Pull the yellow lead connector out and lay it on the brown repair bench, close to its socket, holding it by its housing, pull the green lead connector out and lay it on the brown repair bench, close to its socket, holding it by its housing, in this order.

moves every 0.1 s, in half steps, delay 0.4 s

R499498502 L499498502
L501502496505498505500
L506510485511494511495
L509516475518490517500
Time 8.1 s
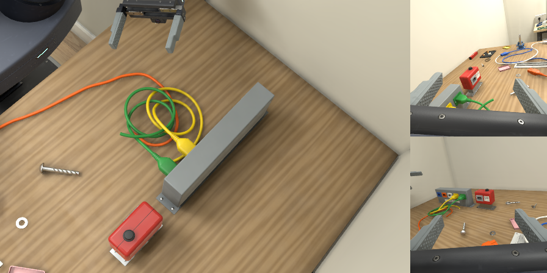C567 R392709316599507486486506401110e347630343 L496702376479507403409535523110e478631460

L510518472523488521487
L512518472525486522500
L514520471525482522479
L514522471525480522500
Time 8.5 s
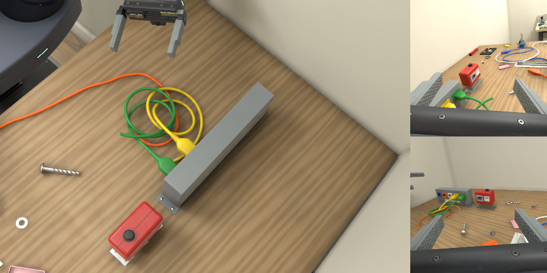C567 R392709316599507486486506401110e347630343 L497704374481512403406528522110e478631460

L514522471525478522492
L516522471524476519500
L516522473522476517492
L515522475522474517500
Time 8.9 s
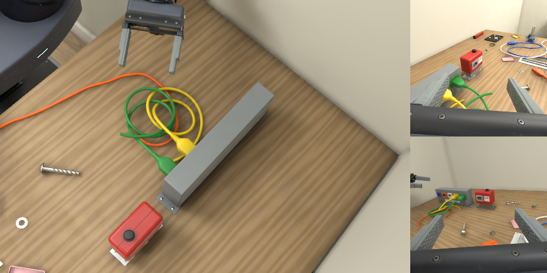C567 R392709316599507486486506401110e347630343 L500709367489527404401508514089e476630459

L515522475523472515492
L515522475522472510500
L517522476520470510492
L519524478519468507500
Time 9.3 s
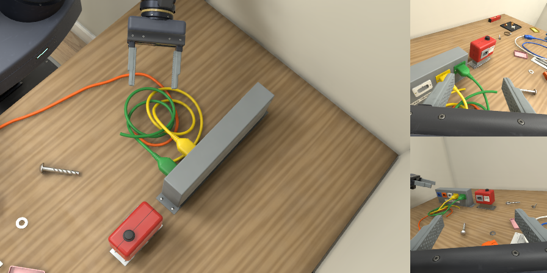C567 R392709316599507486486506401110e347630343 L504714360500543410400493496073e475629456

L519526478519468505492
L518524480519470505500
L517526482519468505500
L519524484518468503500
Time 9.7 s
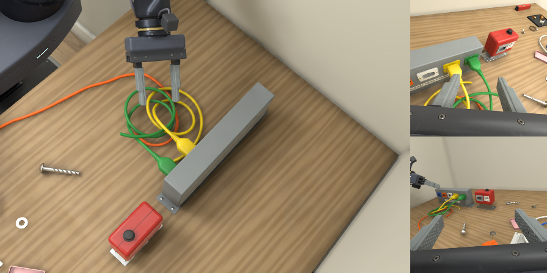C567 R392709316599507486486506401110e347630343 L508719354515558420405486472057e475629452

R498500501 L521522483517468498500
L523524486517468498500
L520522489515470498500
L519520493513474497500
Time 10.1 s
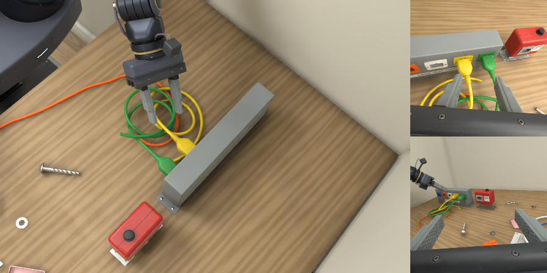C567 R392709316599507486485506401110e347630343 L512726350530569434415488449049e471628439

L514516495511480497500
L509510498507486498500e487510472
Le498504491
L501500504
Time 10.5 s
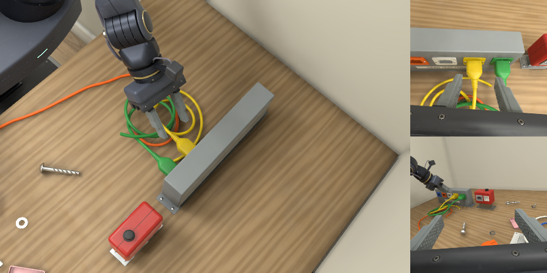C567 R392709315599507486485507401110e347630343 L516731347543576452429496430049e459629420

hold
hold
hold
hold
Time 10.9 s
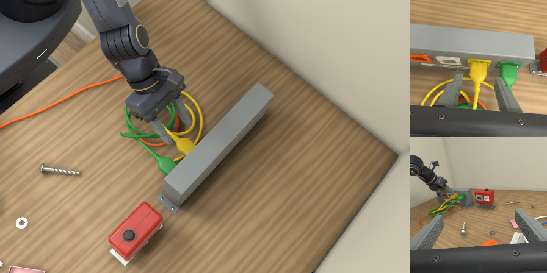C567 R392709315599507486486507401110e347630343 L518733346548578459435500424049e455631412

L500498506
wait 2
L499498502
hold
L500502500
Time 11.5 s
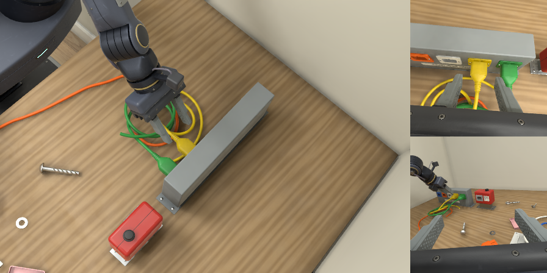C567 R392709315599507486486507401110e347630343 L518733346548578459434500424049e455631413

L511518491
L522534481499500502500
L523538477
L519530484
L513522489
L508512494
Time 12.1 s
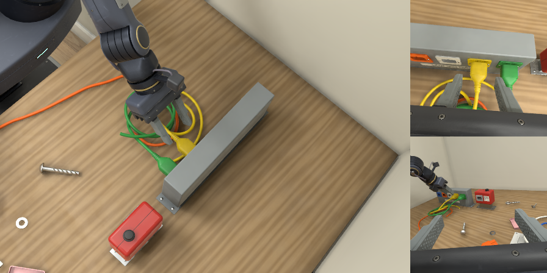C567 R392709316599507486486507401110e347630343 L518734345548578459435500424049e456632411

L504506499
hold
hold
L499498502500500500460
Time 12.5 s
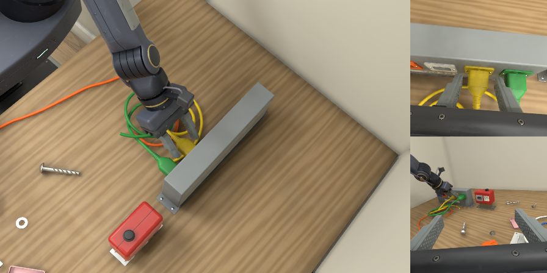C567 R392709315599507486486507401110e347630343 L523742341547578459435499424049e460637404

L499498502500500500460
L499500502500500500460
L501500502500500500461
hold
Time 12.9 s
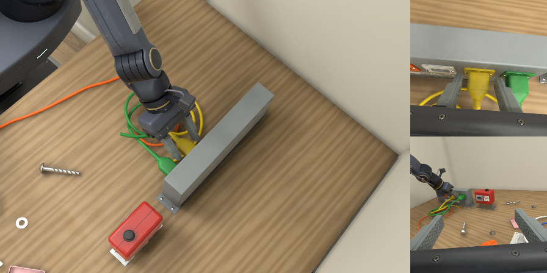C567 R392709315599507486486507401110e347630343 L524743341547578459434499424049e461638403

hold
hold
hold
hold
hold
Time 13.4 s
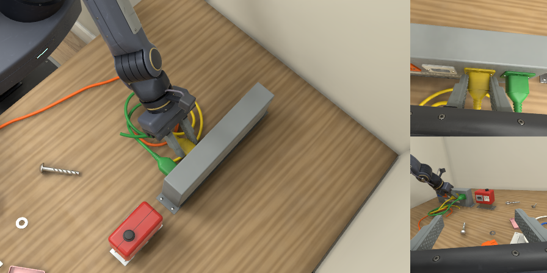C567 R392709316599507486486507401110e347630343 L524743341547578459435500424031e461638403

L495500505
L489500511
L470500525
L453498541
L443498549
L458498538
L481502522
L495502509
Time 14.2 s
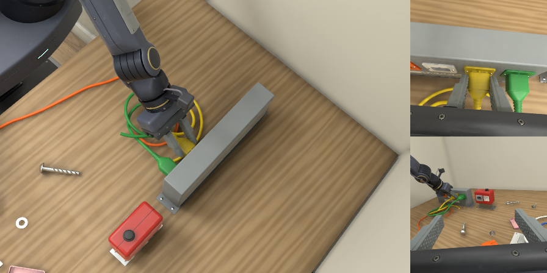C567 R392709315599507486486507401110e347630343 L523743342548577458435499424031e457638402

R501498502 L499500504500498500500
L499498504
hold
L499502504502502501500
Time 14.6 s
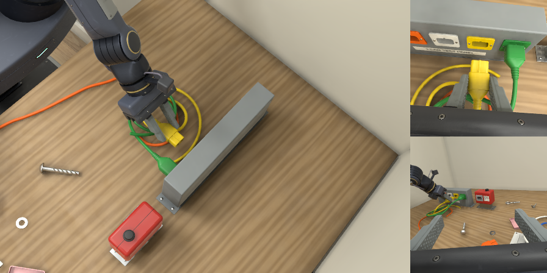C567 R392709316599507486486507401110e347630343 L513742349547578458434499425031e448635403

L496516505507506506500
L494530507511508511500
L491538504515510514500
L489542501514512516500
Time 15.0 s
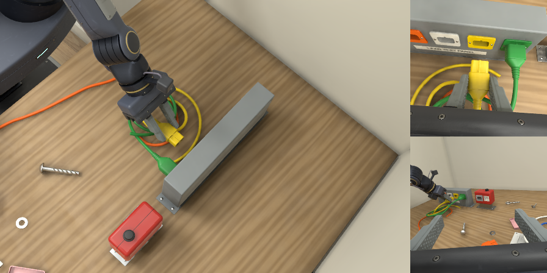C567 R392709315599507486486507401110e347630343 L513743349548578459435500424031e447635403

L492538500514514516500e587518522
L494530498513512514500e572522518
L495524496510508509500e554520513
L499516498507504506514e537516508
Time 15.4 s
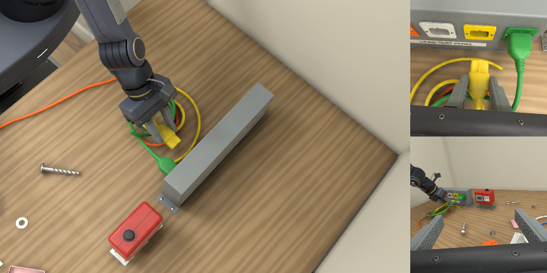C567 R392709315599507486486507401110e347630343 L512748350540584463431501428031e459635406

L500508500e520508503
L499504502499502502500e506504500
hold
hold
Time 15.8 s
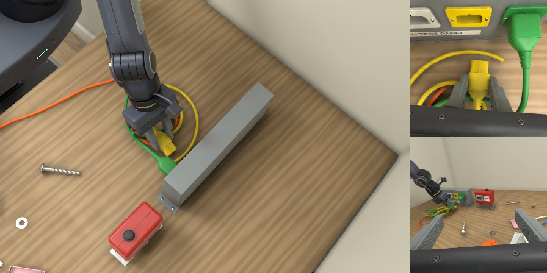C567 R392709315599507486486507401110e347630343 L511756349529590468425501433031e475640410

hold
hold
hold
L492484514497496497500
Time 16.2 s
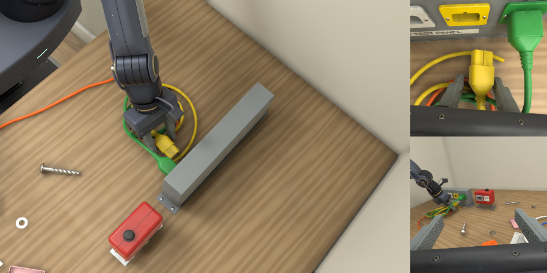C567 R392709315599507486486507401110e347630343 L511757348527591469424500435045e477641410

L483462524493494494500
L481436522488492490500
L487420509487492488500
L494416486487492486500
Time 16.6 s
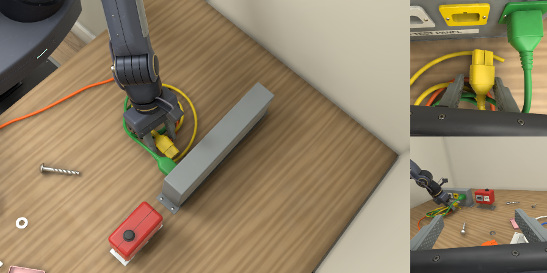C567 R392709315599507486486507401110e347630343 L511756348527591469425500434045e477641410

L502424463489490487503
L503446443489490489500
L502472434489492489500
L501490444490494491500
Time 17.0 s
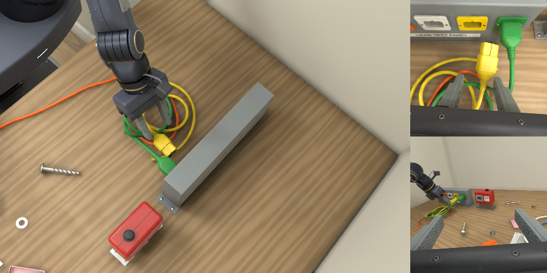C567 R392709316599507486486506401110e347630343 L507742351536586463428500430045e465632416

L499500458493496494500
L500502479
L499500496499498498500
hold
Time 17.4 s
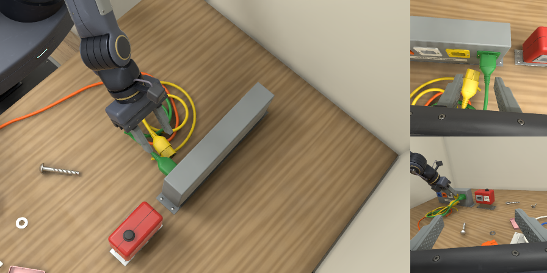C567 R392709315599507486486507401110e347630343 L508733339545579459433500426048e455631413

hold
L501500519498510499500
L498502537495518496500
L497506549493524496500
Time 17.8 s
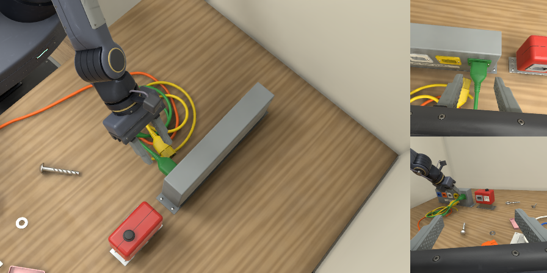C567 R392709315599507486486507401110e347630343 L508733334548577459435500424048e450633407

L494510552493528496500
L500520552495530495500e484504489
L502530544495530495500e499514475
L509538519495522496500
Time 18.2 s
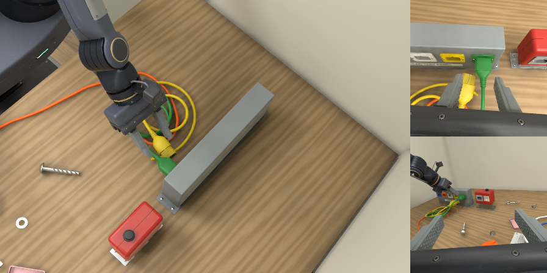C567 R392709316599507486486507401110e347630343 L508734339545575453428500430048e449632408

L512546495495518496500
L514540481
L512528480
L508518486
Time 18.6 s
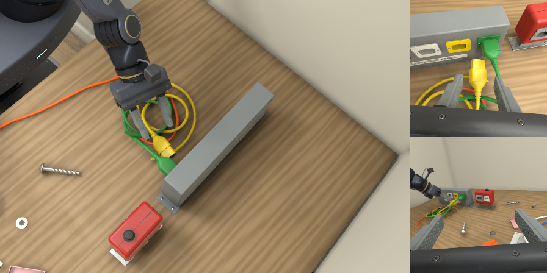C567 R392709316599507486486507401110e347630343 L508739349536572441415500448048e445633406

L507512491500500500460
L503506497500502500460
L500500500500500500460
hold
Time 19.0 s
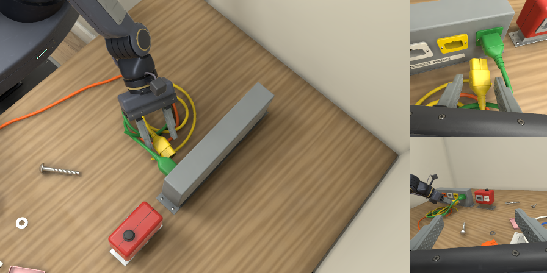C567 R392709315599507486486507401110e347630343 L510747344534570438412500453048e448641395

hold
L499498502500500500463
hold
hold
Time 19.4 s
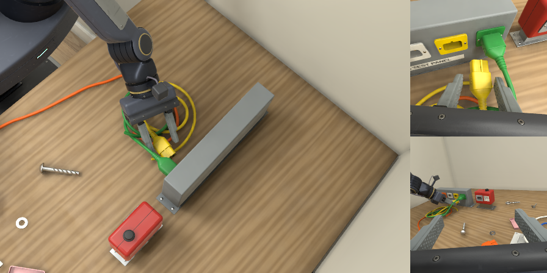C567 R392709315599507486486507401110e347630343 L511748343534571438412500453044e449642393

hold
L506508516503492505500
L510514530508482508500
L518516540513476512500
L525514544515474514500
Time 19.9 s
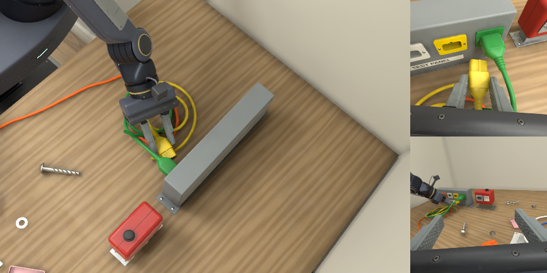C567 R392709315599507486486507401110e347630343 L511748343534571438412500453032e449642393

L533514546517472515500
L536512541517472513500
L536510529514474510500
L534508520510478509500
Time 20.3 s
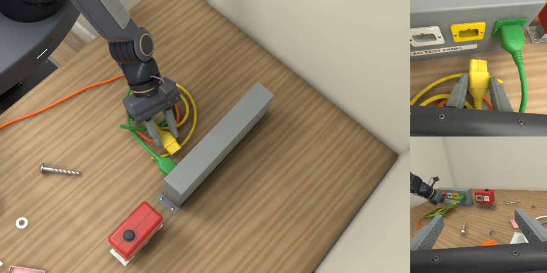C567 R392709315599507486486507401110e347630343 L514751349536577448419498441032e452641396

L523508508509484507500
L512508501507490506500
L504506499
hold
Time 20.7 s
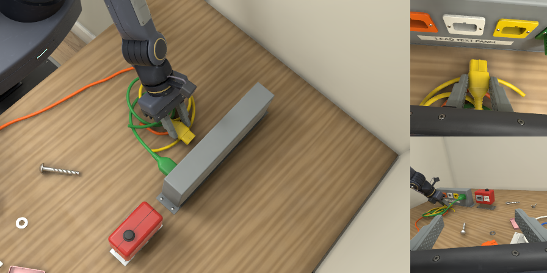C567 R392709315599507486486507401110e347630343 L521754356538586465433499425032e470638408

L501502502
hold
L501502504
L500502506500500500513
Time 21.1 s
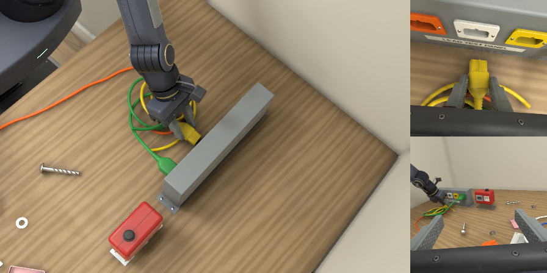C567 R392709315599507486486507401110e347630343 L524755356537588470438499421032e480640414

hold
L501504504
hold
hold
hold
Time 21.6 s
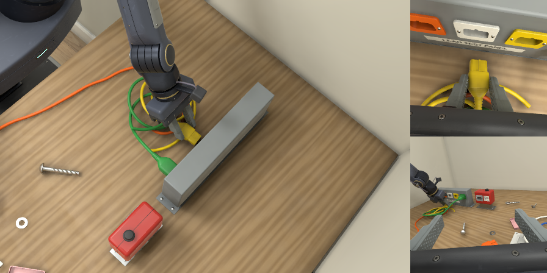C567 R392709315599507486486507401110e347630343 L524755356537588470438499421032e480640414

hold
hold
hold
hold
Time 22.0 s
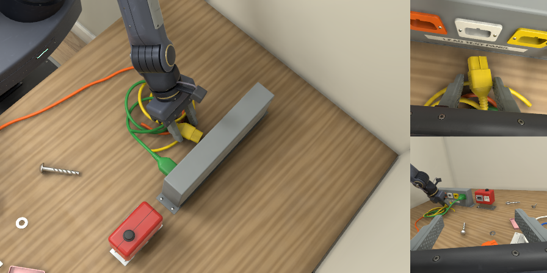C567 R392709316599507486486507401110e347630343 L524756356537588470439499421045e480641413

hold
L498498501
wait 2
L490478506499500498500
L481452507495502495500
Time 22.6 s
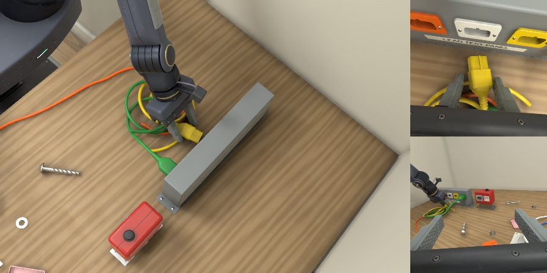C567 R392709316599507486486507401110e347630343 L524756356537588470438499421045e480641413

L469430498494502492500
L461418485493502490500
L458422464493504490500
L459434445493504490503
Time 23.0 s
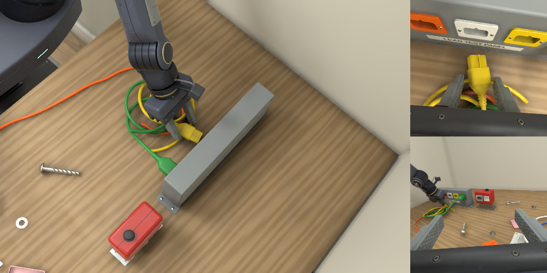C567 R392709315599507486486507401110e347630343 L523753357538587469438499421045e478639414

L463456430493502490500
L467476424493502490500
L478496436494502492500
L488504455495502495500
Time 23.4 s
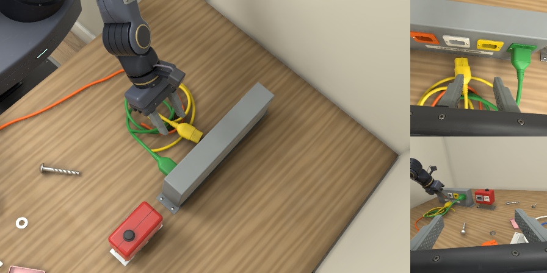C567 R392709316599507486486507401110e347630343 L514736351543582463436499423045e468631421

L494504478
L497500495
hold
hold
